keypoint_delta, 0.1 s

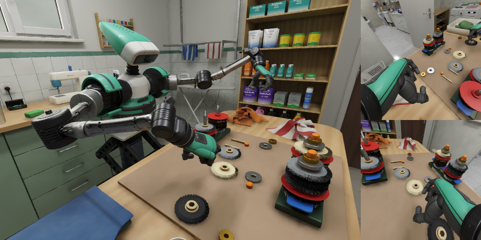R 51 310 480, -5 91 42, 99 0 12, 23, tips 17 20 107, 16 74 108, 6 43 74, -10 40 66, -22 39 60. L 369 183 860, -37 91 -21, -46 1 89, 24, tips 16 -20 107, 16 -74 108, 6 -43 74, -10 -40 66, -21 -39 60. Base. Camera 413, -1 35 94, 100 3 0

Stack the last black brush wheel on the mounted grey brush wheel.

R490514449500501500500501500t500500500i500500500m500500499r500500500l500500500 L500500500498500504502500496t501500500i500500500m500500500r500500500l500500500 B500500500
